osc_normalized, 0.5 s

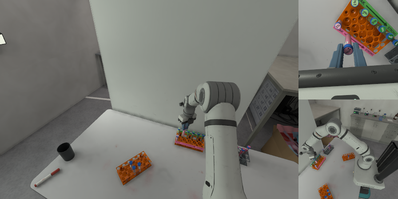R 664 28 200, 0 0 -100, 56 -83 0, 19. Base. Camera 11 165 872, 81 14 -57, 18 -98 0

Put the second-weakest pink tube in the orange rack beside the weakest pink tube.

[0.001, 0.001, -0.197, 0.000, 0.000, 0.000, 0.74, 0.000, 0.000, 0.000]
